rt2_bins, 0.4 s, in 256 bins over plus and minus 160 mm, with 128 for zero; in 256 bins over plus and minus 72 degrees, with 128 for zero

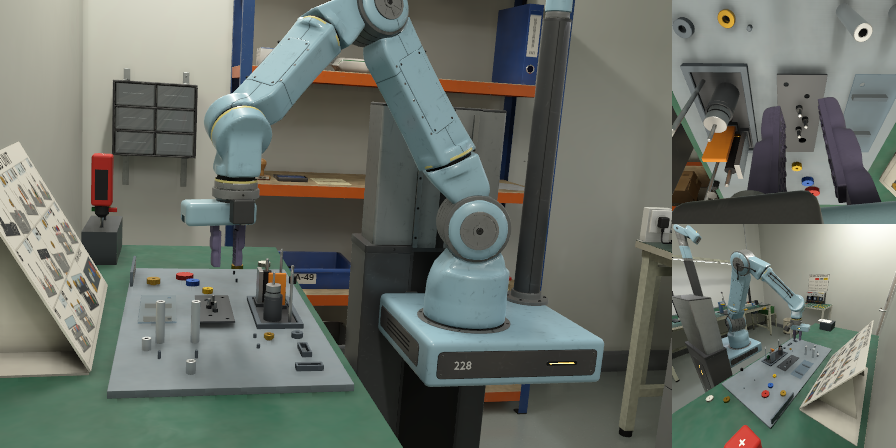R 171 -430 130, -1 1 -100, 22 -98 -1, 22. Base. Camera 1244 -527 383, -96 23 -18, 22 97 6

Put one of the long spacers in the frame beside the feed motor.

0 150 96 102 128 127 139 178 128 128 128
